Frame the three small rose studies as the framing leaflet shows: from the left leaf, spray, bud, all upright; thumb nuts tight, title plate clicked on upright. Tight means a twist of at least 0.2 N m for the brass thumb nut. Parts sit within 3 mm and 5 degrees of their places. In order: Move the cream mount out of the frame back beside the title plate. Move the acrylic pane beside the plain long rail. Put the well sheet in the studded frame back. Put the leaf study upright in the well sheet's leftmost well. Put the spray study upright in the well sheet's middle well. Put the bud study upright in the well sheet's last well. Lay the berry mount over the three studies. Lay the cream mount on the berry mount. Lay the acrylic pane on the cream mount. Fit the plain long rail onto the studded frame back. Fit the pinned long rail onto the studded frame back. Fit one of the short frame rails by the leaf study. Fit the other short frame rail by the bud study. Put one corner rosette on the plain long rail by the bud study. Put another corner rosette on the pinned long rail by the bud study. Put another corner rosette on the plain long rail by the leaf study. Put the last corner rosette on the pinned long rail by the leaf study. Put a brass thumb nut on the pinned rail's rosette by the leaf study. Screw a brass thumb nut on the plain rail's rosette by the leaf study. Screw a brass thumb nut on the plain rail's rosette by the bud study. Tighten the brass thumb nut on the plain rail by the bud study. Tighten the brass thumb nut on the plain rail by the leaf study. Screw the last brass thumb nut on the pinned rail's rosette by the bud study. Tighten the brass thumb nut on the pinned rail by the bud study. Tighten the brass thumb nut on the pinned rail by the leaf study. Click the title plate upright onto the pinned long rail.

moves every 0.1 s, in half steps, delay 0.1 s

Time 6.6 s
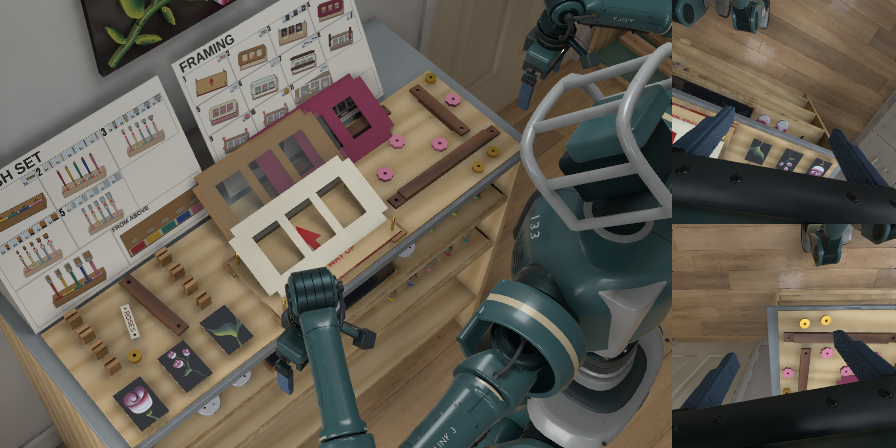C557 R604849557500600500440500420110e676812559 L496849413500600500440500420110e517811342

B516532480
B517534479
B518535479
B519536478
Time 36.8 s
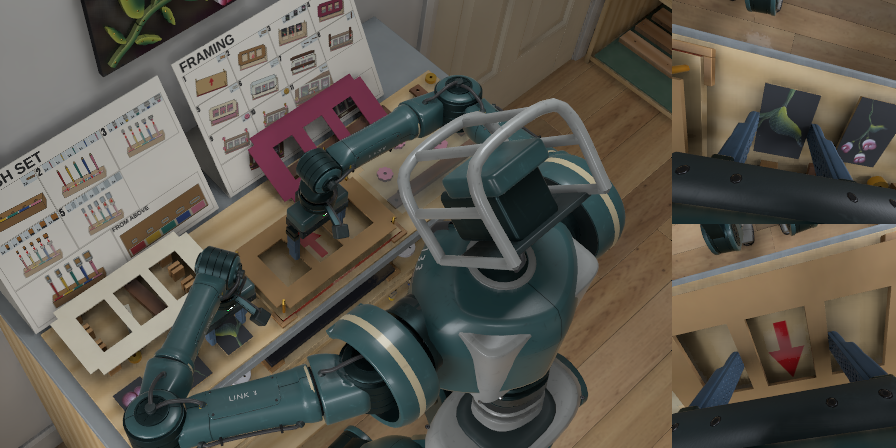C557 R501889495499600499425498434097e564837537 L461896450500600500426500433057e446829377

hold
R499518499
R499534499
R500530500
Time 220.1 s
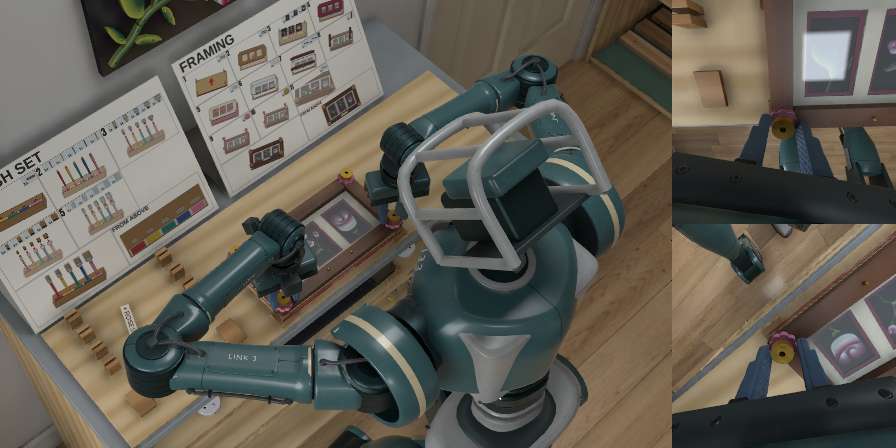C557 R537885506501600498410500456031e598835549 L487885460501600499578500563031e443822399

R500500500500388503500 L500500500499388501500
R500502500500388500500 L500502500499386501500
R500500500500388500500 L500500500499386501500e499502499
R500500500500388500500 L500500500499388501500
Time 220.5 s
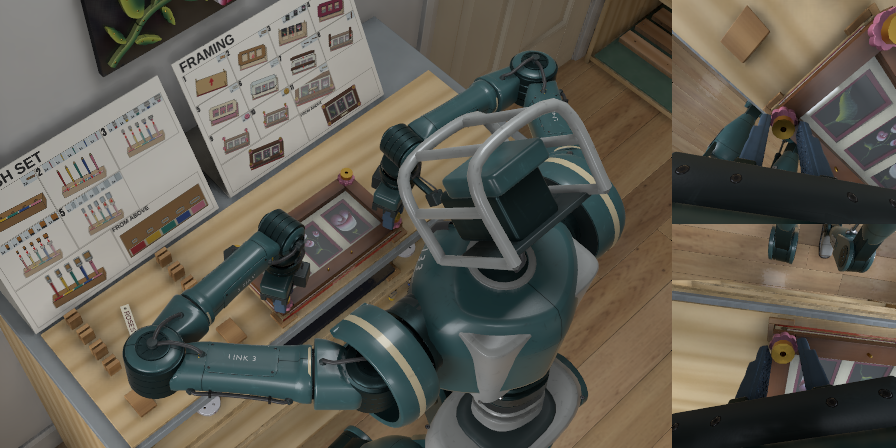C557 R537885506501600499472499404031e597833550 L487885460501600499505501600031e443822399

R500500500500388500500 L500500500500388500500
R500500500500412500500 L500500500500412500500e500500500
R500500500500456500500 L500500500500456500500
hold
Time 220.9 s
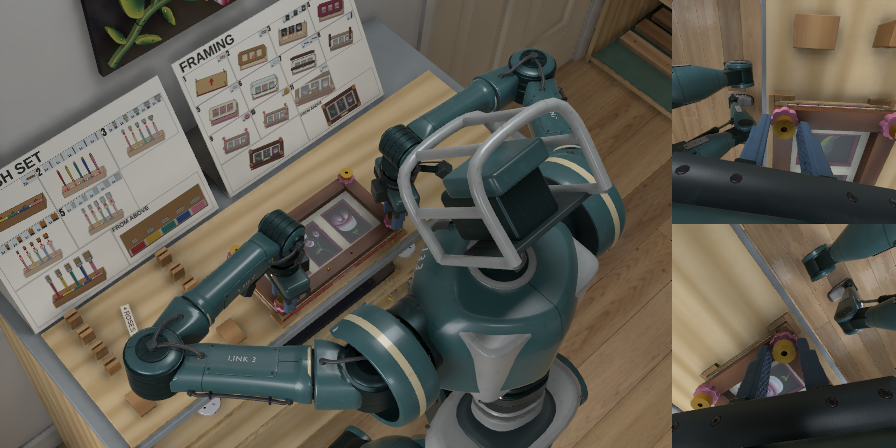C557 R537885506501600499541499409031e597832550 L487885460501600499440501580031e443822399

R500500500
hold
R500500500500500500481 L500500500500500500481
R500500500
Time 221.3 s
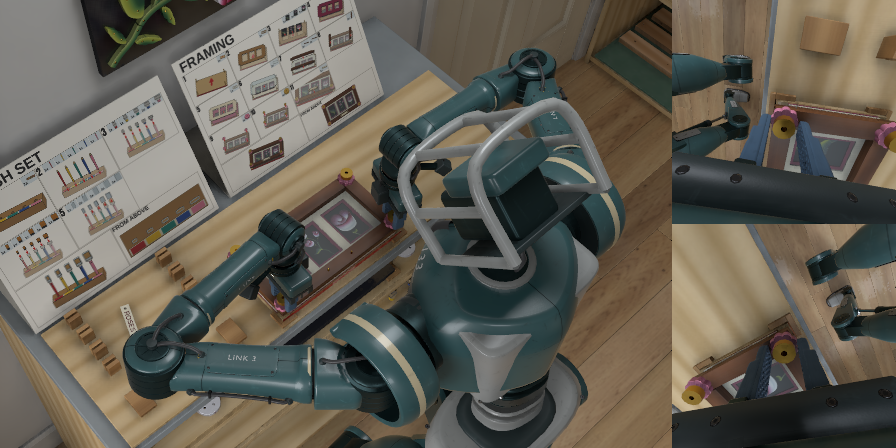C557 R537885506501600499542499409028e597832550 L487885460501600499439501579029e443822399

hold
hold
R500500500500526500500 L500500500500526500500
R500500500500570500500 L500500500500570500500
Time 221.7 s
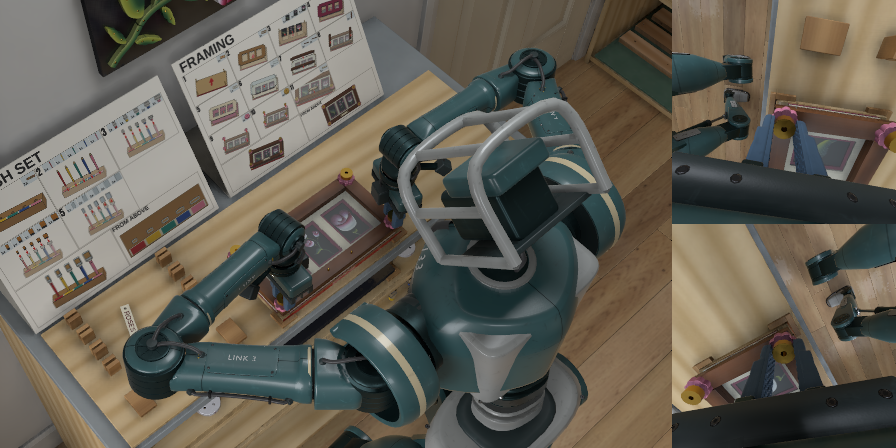C557 R537885506501600499536499407023e597832550 L487885460501600499444501583023e443822399

R500500500500602500500 L500500500500600500500
R500500500500610500500e503506500 L500500500500610500500e500494500
R500500500500612500500 L499500501501614499500
R500500500500612500500 L499500501501614499500
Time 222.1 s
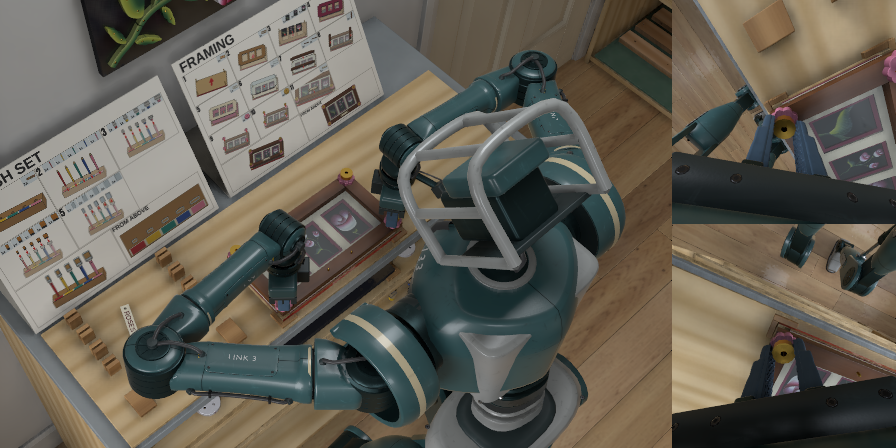C557 R537885506501600498459499409023e598834550 L487885460501600499519501598023e443822399

R499500499500612500500 L499500501501612499500e501492501
R499500499501612499500 L500500503501612499500
R499500499500612500500 L500500503501614499500
R499500499500614500500 L500500503501614499500
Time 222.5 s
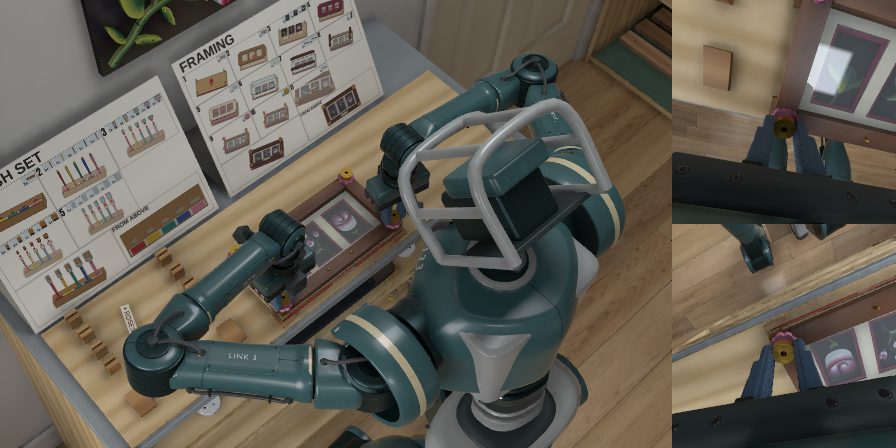C557 R537885506500600498405500468023e598835549 L487885459501600498586500552023e443821399

R497500497500614500500e501502501 L502500504501612499500
R497500497500612500500 L502500504503612497500
R497500497500612500500e496502499 L502500504503614497500e500494500
R497500497500612500500 L502500504503614497500
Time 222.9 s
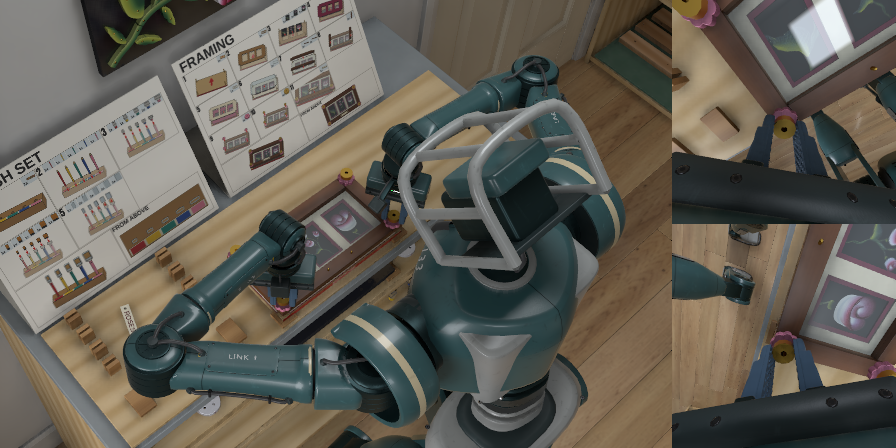C557 R537885506500600498413500550023e599836549 L487885459500600499596500471023e443821399

R497500497499612501500 L503500503501614496500
R496500499499612501500 L504500504500614497500
R496500499499612501500 L504500504500612497500e499494501
R496500499499612501500 L503500503500612497500
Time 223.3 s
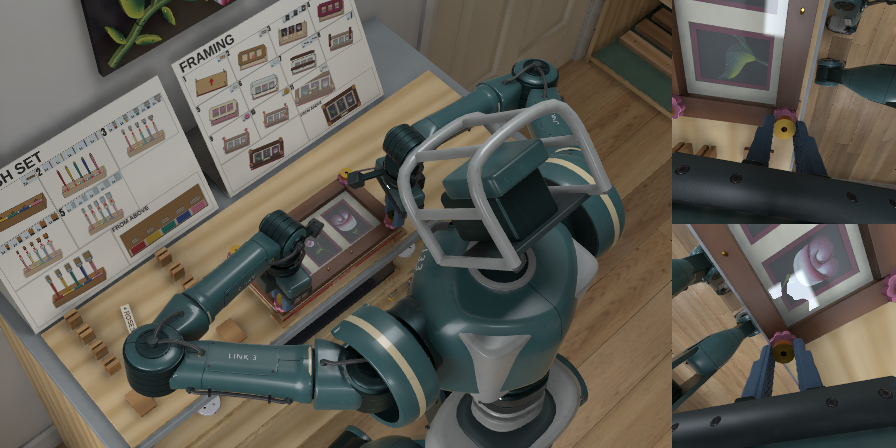C557 R537885506499600499478501598023e599838549 L487885460500600499543499410023e443820399

R496500499500614500500 L504500501500614497500
R496500499500614500500 L504500501500614497500
R496500499499612501500 L504500501498614496500e500494503
R496500499500612503500 L504500501498614496500
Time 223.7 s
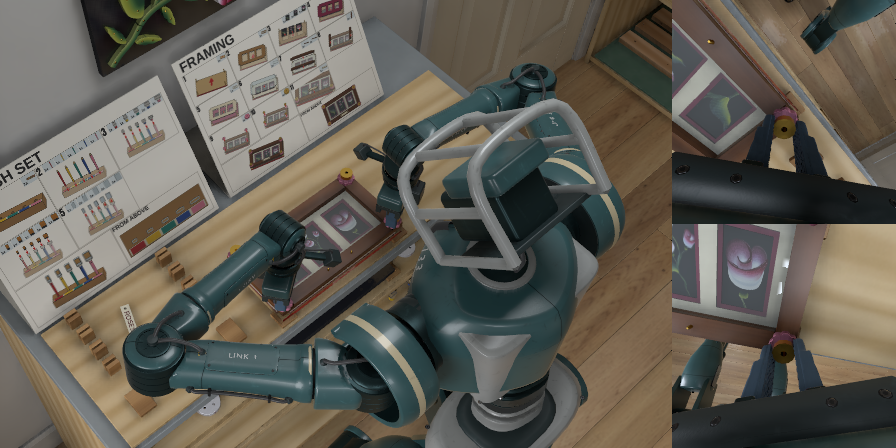C557 R537885506499600499558501582023e599841548 L487885460500600499461500408023e443820399

R494500500501612501500 L504500501500612497500
R496500499500612500500 L503500500500612497500
R497500500500612500500e496508499 L503500500500614497500e501496501
R497500500500612500500 L503500500500614497500
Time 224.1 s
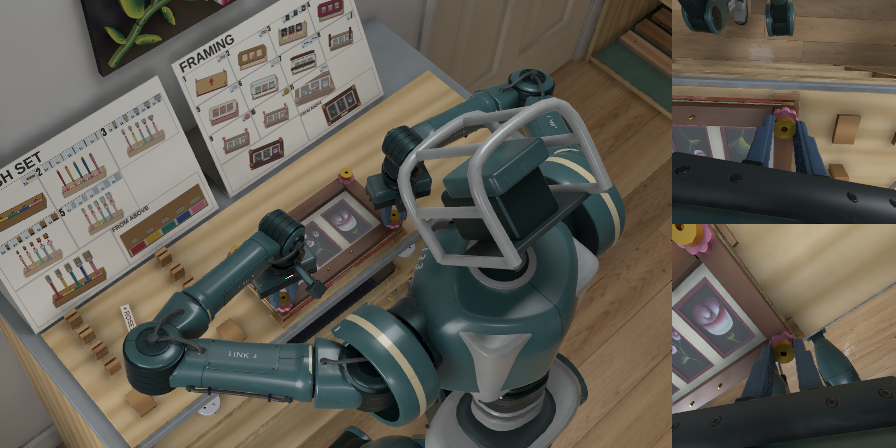C557 R537885506500600500599500512023e598843548 L487886460501600499406500467023e444819399

R497500500500614500500 L503500500501612499500
R497500500500614500500 L503500500501612499500
R497500500500588500500 L501500499500588497500e501494501
R499500499500542500500 L501500499500544497500
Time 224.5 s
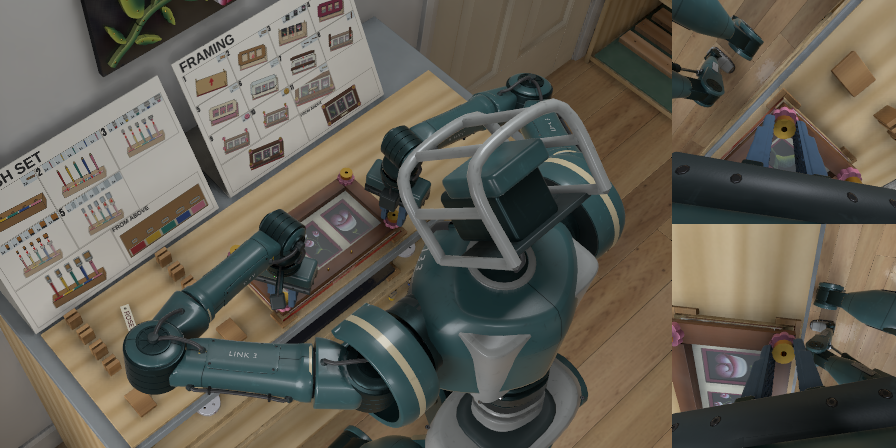C557 R537885506500600500580500440023e597846547 L487886460500600499409501542023e444819400

hold
R499498499500502500500
L501500499500500500500
hold
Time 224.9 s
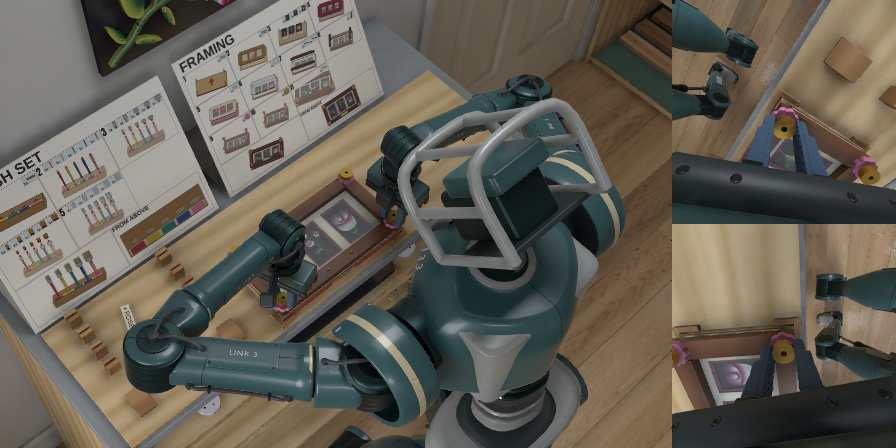C557 R537885506500600500576500435023e597846547 L487886460501600499412501547023e444818399

hold
R499498499500498500510 L500500500500500500510
R499498499500498500508 L500500500500500500508
hold
L500500500
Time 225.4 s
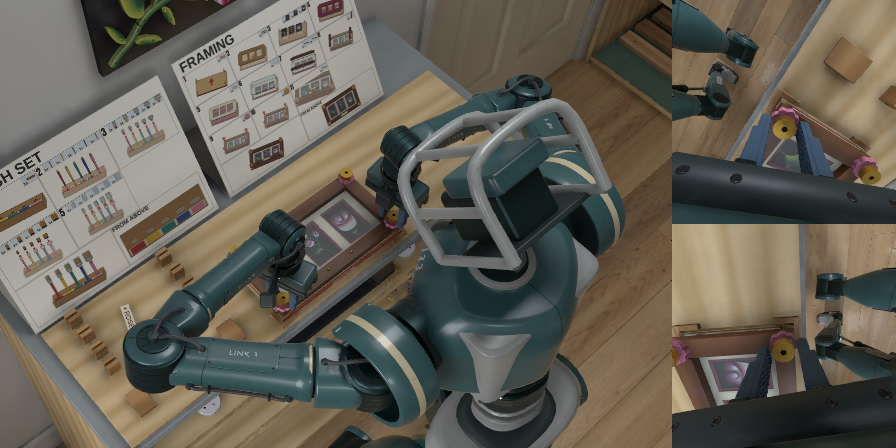C557 R537885506500600500577500436031e597846547 L487886460501600499412501547031e444818399

R501502501500474500500 L500500500500474500500
R501502501500430500500 L500500500500430500500
R500500500500400500500 L500500500500400500500
R500500500500390500500 L500500500500390500500
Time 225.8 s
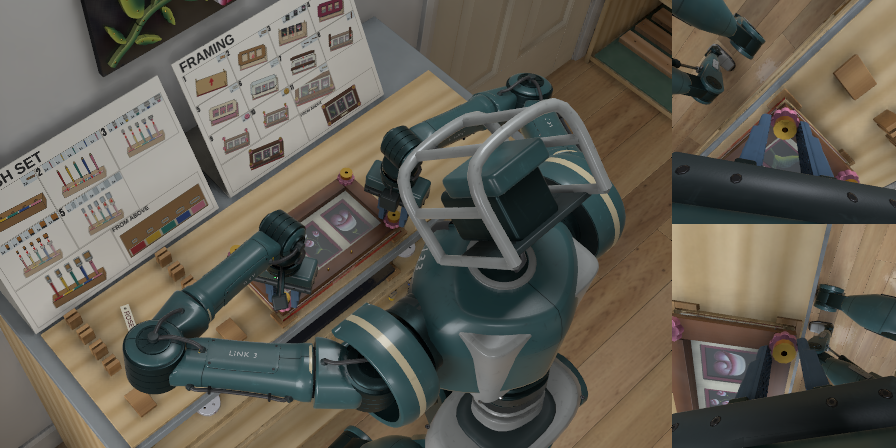C557 R537885506500600500597500474031e597844547 L487886460501600499400501505031e443819399

R501500501500388500500 L500500500500388500500e501498501
R500500500500386500500 L500500500500386500500
R500500500500386500500e503482506 L500500500500386500500
R500500500499388501500 L500500500499388499500
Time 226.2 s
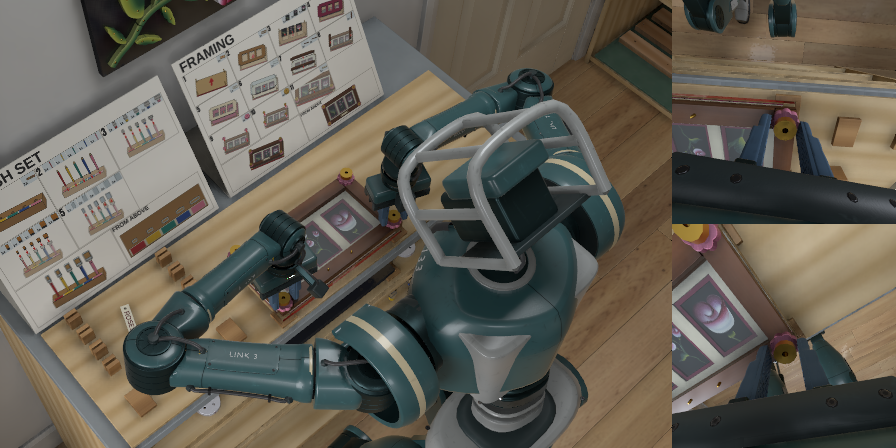C557 R537885506500600500584501555031e598842548 L487886460501600500429500429031e443819399

R500500500499388501500 L500500500497388500500
R501500501501388501500 L500500500499386501500
R500498500501388501500 L500500500500386500500e500500497
R500500500500388500500 L500500500500388500500
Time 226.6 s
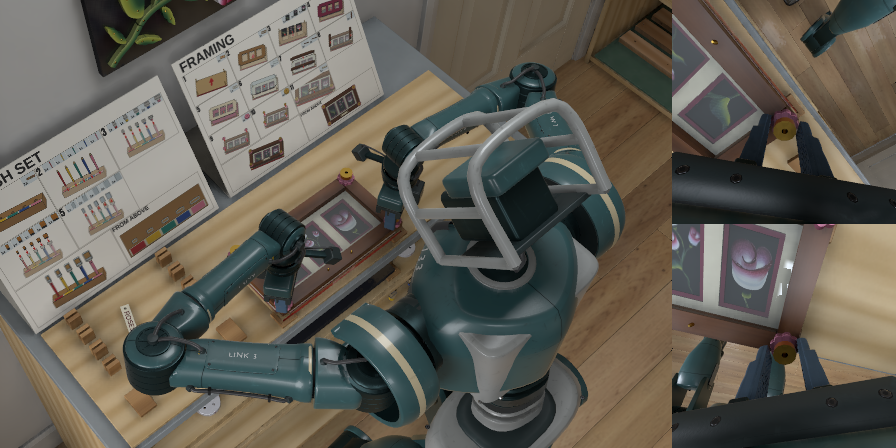C557 R537885506499600499516501599031e598839549 L487886460501600499506499400031e443820399

R500500500500386500500 L500500500499388501500
R499500501499386501500 L500500500499388501500
R500500500499388501500 L500500500500388500500e500498497
R500500500500388500500 L500500500500388500500
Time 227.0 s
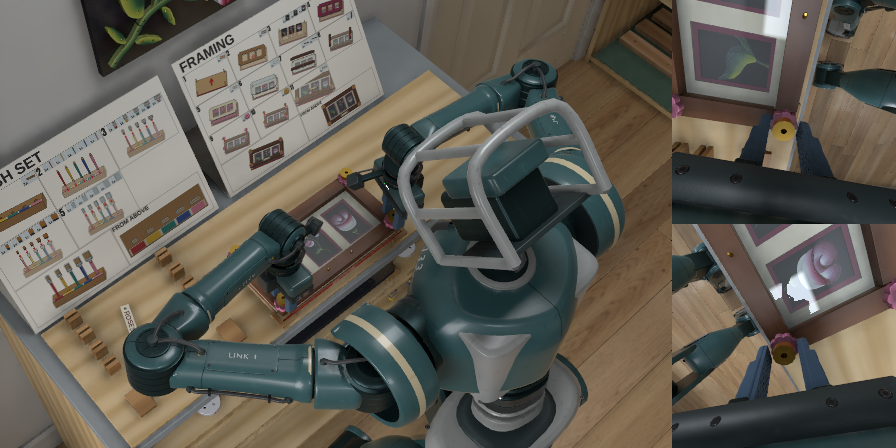C557 R537885506499600498437501578031e599838549 L487886460501600499578498437031e443821399

R500500500500388500500 L500500500499386501500
R500500500500388500500 L500500500499386501500
R500500500500388500500 L500500500499388501500
R500500500500386500500 L500500500499388501500e499500499
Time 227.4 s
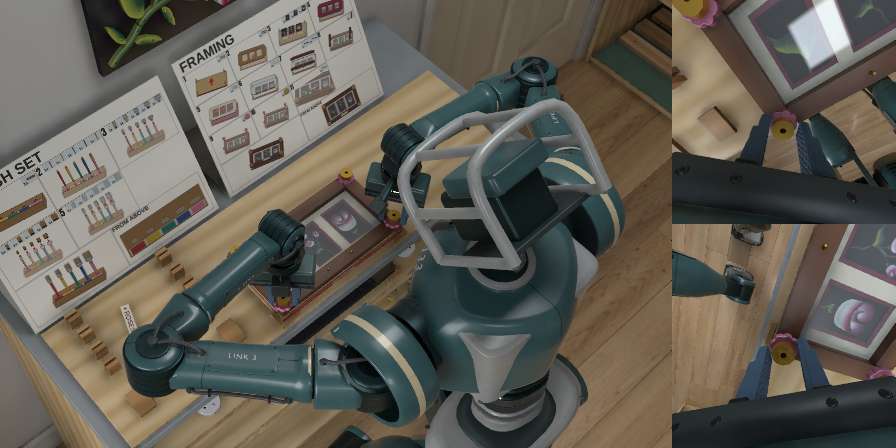C557 R537885506500600498400500506031e598836549 L487886460501600499599499515031e443822399

R500500500499386501500 L500500500501388501500
R500500500499388501500 L500500500501388501500
R500500500500388500500e496486502 L500500500500386500500e500500500
R500500500500388500500 L500500500497386500500
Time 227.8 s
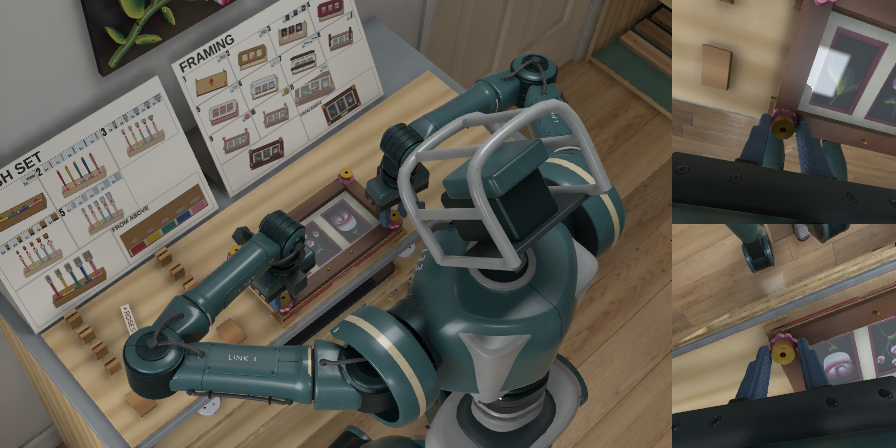C557 R537885506501600498429499430031e598834550 L487886460501600500555500584031e443822399

R500500500500388500500 L500500500497388500500
R500500500500388500500 L500500500500388500500
R500500500501386501500 L500500500501388501500e500498497
R500500500500386503500 L500500500499388501500
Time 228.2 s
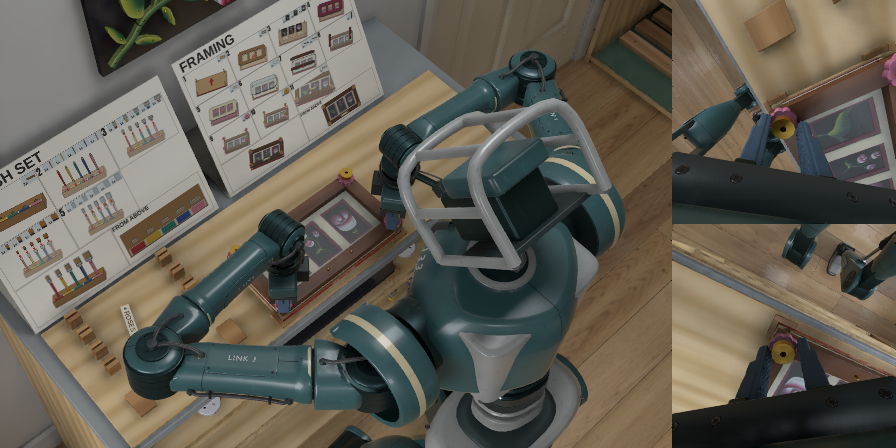C557 R537885506501600499504499400031e597833550 L487886460501600500475500597031e443822399

R500500500500412500500 L500500500497412500500
R500500500500458500500 L500500500500456500500
L500500500500488500500
R500500500500500500500 L500500500
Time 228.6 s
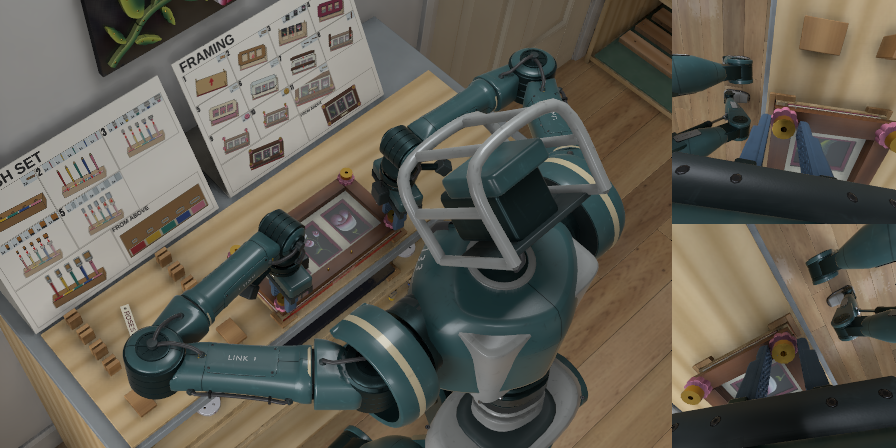C557 R537885506500600500543499410031e597832550 L487885460501600499439501579031e443823399

hold
R500500500500500500481 L500500500500500500481
hold
hold
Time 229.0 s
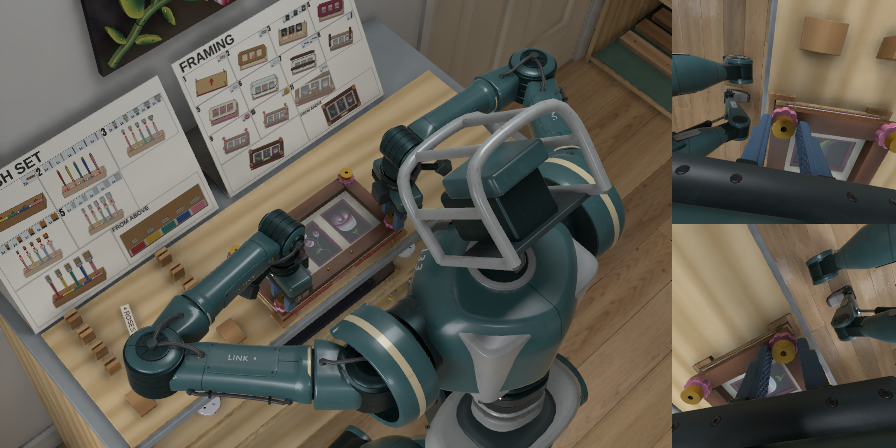C557 R537885506500600500543499410025e597832550 L487886460501600499439501579024e443823399

L500500500
hold
hold
R500500500500524500500 L500500500500526500500
R500500500499570499500 L500500500501570499500
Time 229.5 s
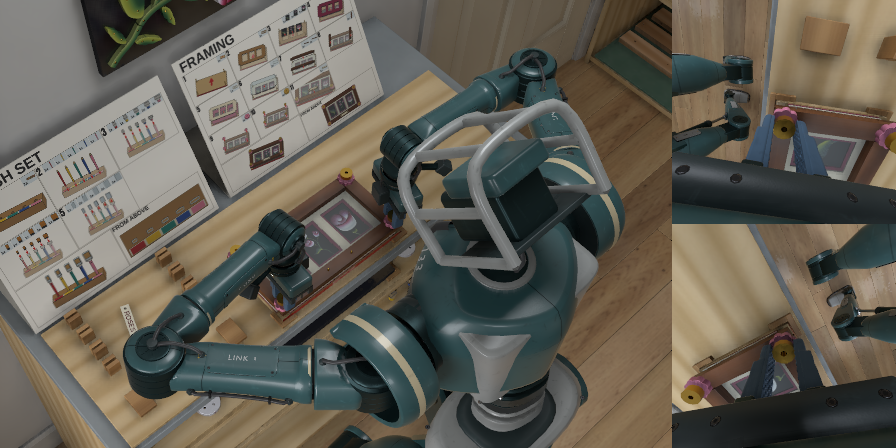C557 R537885506500600500537499407023e597832550 L487886460501600499444501583023e443823399

R500500500499602499500 L500500500501602499500e500496500
R500500500499610499500 L500500500501612499500
R500500500499612499500 L500500500500612500500
R499500499499612499500e500506500 L499500501501612499500e500494500
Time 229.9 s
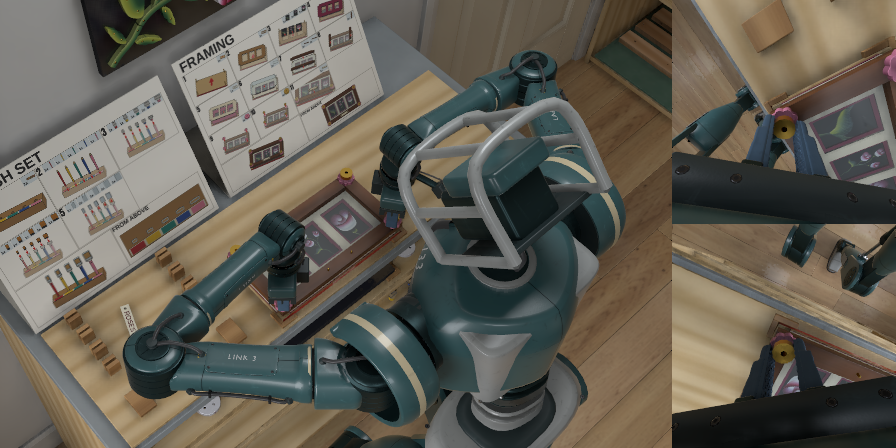C557 R537885506501600499460499408023e598834549 L487886460501600499519501598023e443822399

R500500497500612500500 L499500501501614499500
R500500497500612500500 L500500503501614499500
R500500497500614500500 L500500503501612499500
R499500499500614500500 L500500503503612500500e500492500
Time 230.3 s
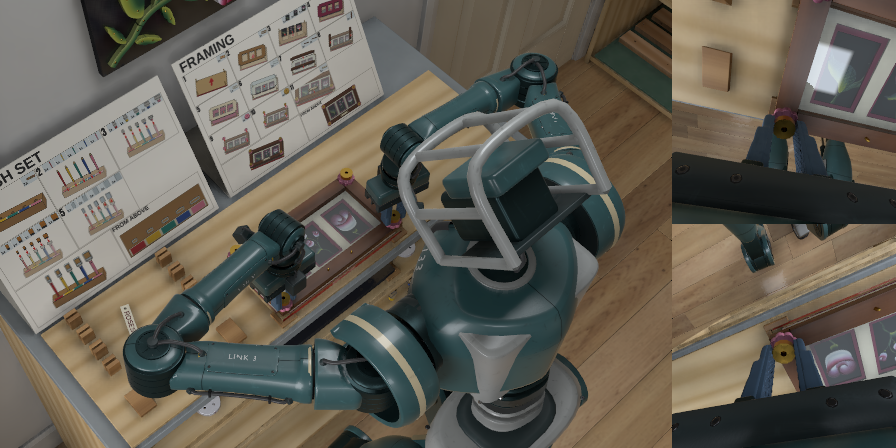C557 R537885506500600498405500468023e598835549 L487886459501600498586500551023e443822399

R497500497499612499500 L500500503501614499500
R497500497499612499500 L502500504503614497500
R497500497500612500500e501504501 L502500504503612497500
R497500497500612500500 L503500503503612497500
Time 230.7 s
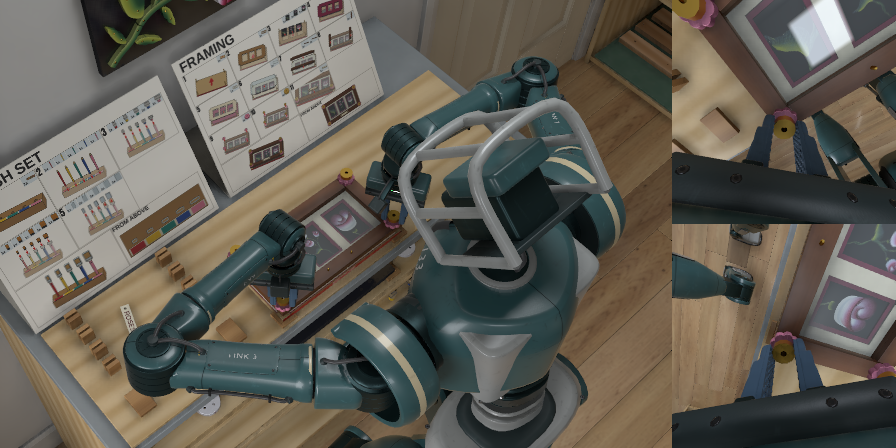C557 R537885506500600498413501549023e599837549 L487886459500600499596499471023e443821399

R497500497500612500500 L503500503503614497500e500496497
R497500497500612500500 L503500503500614497500
R496500499499612501500 L503500503500614497500
R496500499499612501500 L503500503500614497500
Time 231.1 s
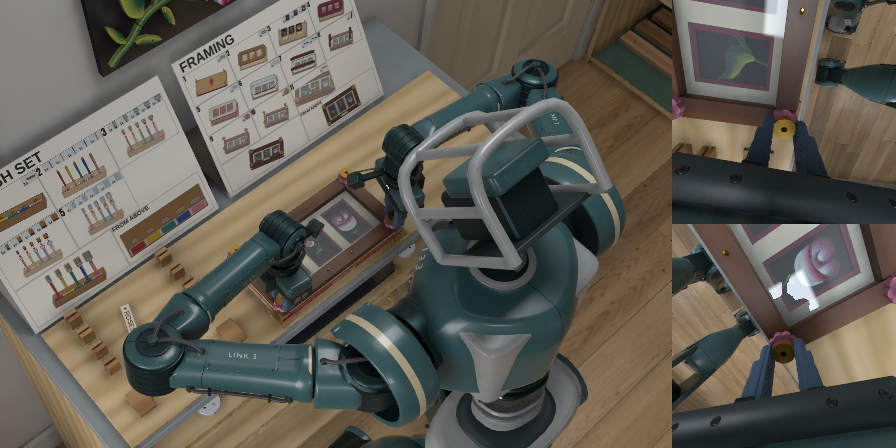C557 R537885506499600499477501597023e599838549 L487886460500600499542499409023e443820399

R496500499500614500500 L503500503500612497500e499492499
R496500499500614500500 L504500501500612497500
R496500499500612500500 L504500501500614497500
R496500499501612501500e496506499 L504500501500614497500
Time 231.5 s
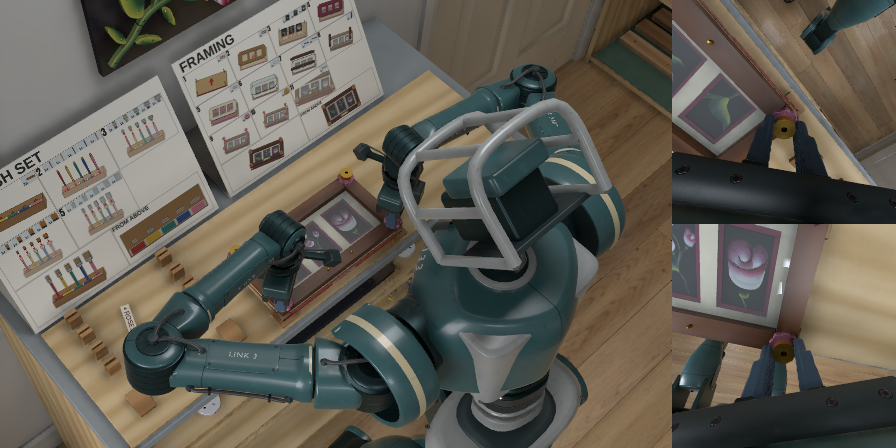C557 R537885506500600499557501582023e599841548 L487886460500600499461499408023e443820399

R496500499501612501500 L504500501500614497500
R497500500500612500500 L503500500500614497500e501496501
R497500500500612500500 L503500500500612497500
R497500500500614500500 L503500500500612497500
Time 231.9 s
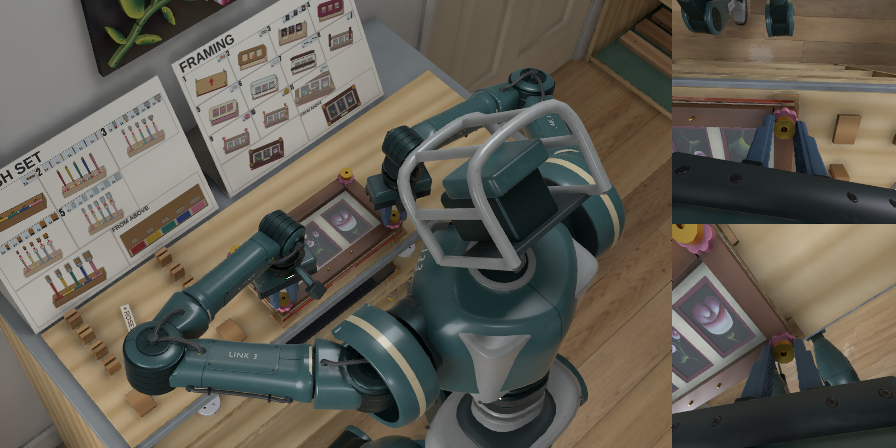C557 R537885506500600499599501513023e598844548 L487886460500600499405500467023e444819399

R497500500500614500500 L503500500500614497500e502498504
R497500500501612499500 L503500500501614499500
R497500500501586499500 L503500500501588499500
R497500500500544500500 L503500500501544499500
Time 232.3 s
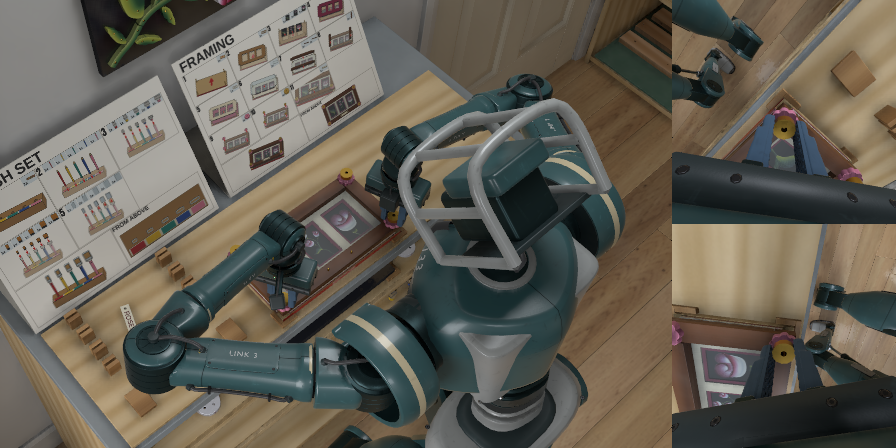C557 R537885506500600500581500441023e597846547 L487886460500600499409501542023e444819399

hold
hold
hold
R499500499500498500510 L501500501499498499510
R499500499500498500508 L501500501499498499508
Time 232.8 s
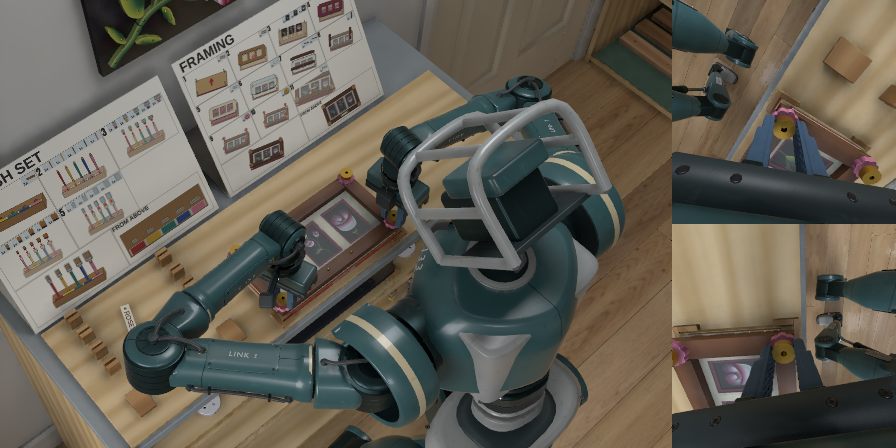C557 R537885506500600500577500436023e597846547 L487886460500600499412501547023e444819400

hold
hold
R500500500500492500500 L499500499500492500500
R501500501500454500500 L499500499500454500500e500496497
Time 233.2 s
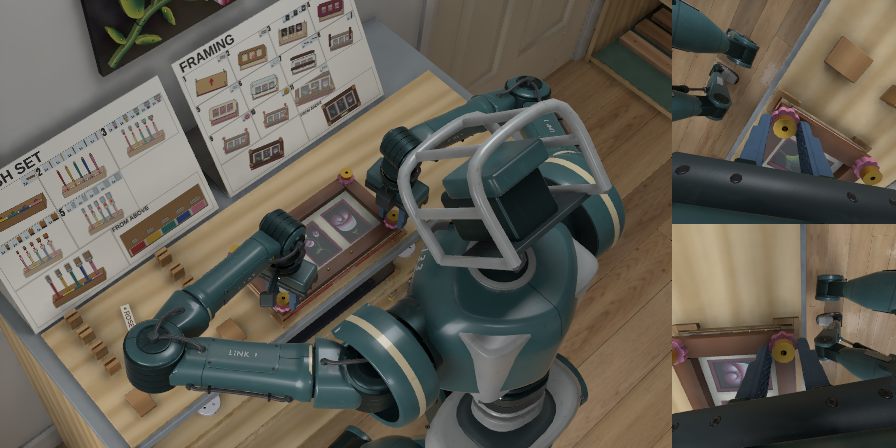C557 R537885506500600500578500437031e597846547 L487886460501600499411501546031e444819400

R501500501500412500500 L500500500500412500500
R500498500499392501500 L500500500500392500500
R500500500500388500500 L500500500500388500500
R500500500500388500500 L500500500499386501500e500498503
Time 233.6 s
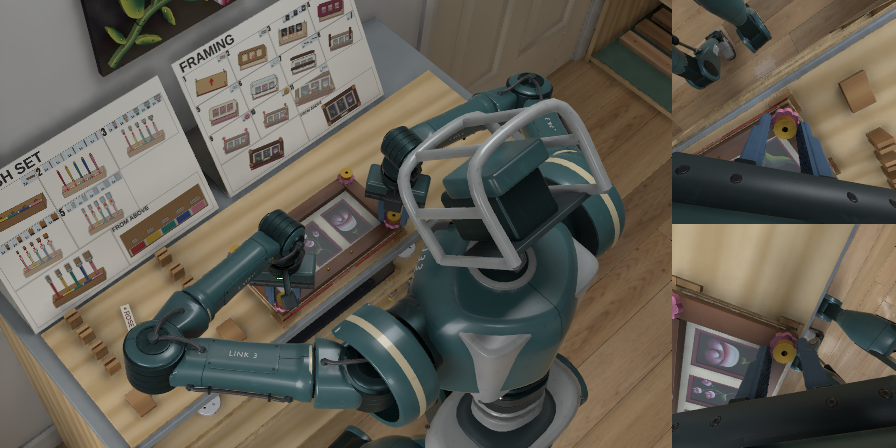C557 R537885506500600500600500496031e598844547 L487886460501600499401501485031e443820399

R500500500500388500500 L500500500499386501500
R500500503500388500500 L500500500500388500500
R500500500499388501500 L501500499500388500500
R500500500499388501500e504482504 L500500500499386501500e500498500
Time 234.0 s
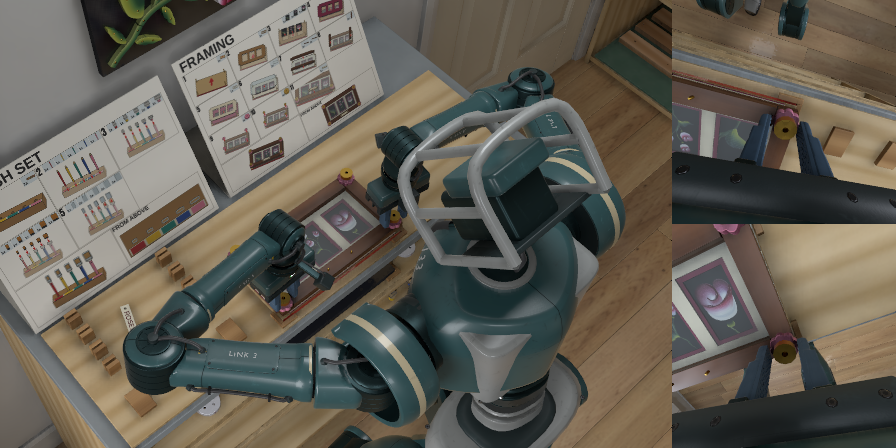C557 R537885506499600499571501571031e598841548 L487886460501600499445500416031e443820399

R500500500501386501500 L500500500499386501500
R500500500501386501500 L500500500500388500500
R500500500500388500500 L500500500500388500500
R500500500500388500500 L500500500499386501500e500498503
